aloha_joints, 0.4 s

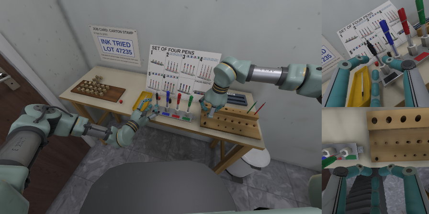R joints 94 48 -103 105 -119 95 -11, 485 -260 107, 0 0 -100, -78 -63 0, 18, tips 0 -17 133, 15 8 132, -15 8 133. L joints 72 28 -126 102 -33 -74 -117, 575 20 84, 82 -57 0, -57 -82 0, 36, tips 0 26 147, 22 -13 147, -22 -13 147. Torso joints 361. Base. Camera 104 -6 594, 66 -3 -75, -5 -100 0
[1.251, 0.494, -2.191, 1.784, -0.579, -1.295, -2.037, 0.25, 0.000, 0.026, 0.147, 0.022, -0.013, 0.147, -0.022, -0.013, 0.147, 1.641, 0.846, -1.804, 1.836, -2.072, 1.650, -0.193, 0.13, 0.000, -0.017, 0.133, 0.015, 0.008, 0.132, -0.015, 0.008, 0.133, 0.361, 0.000, 0.000, 0.000]

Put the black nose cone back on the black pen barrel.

[1.251, 0.495, -2.191, 1.786, -0.579, -1.297, -2.038, 0.25, 0.000, 0.025, 0.147, 0.022, -0.013, 0.147, -0.022, -0.013, 0.147, 1.534, 0.840, -1.840, 1.807, -2.114, 1.523, -0.332, 0.12, 0.000, -0.017, 0.133, 0.015, 0.008, 0.132, -0.015, 0.008, 0.133, 0.362, 0.000, 0.000, 0.000]
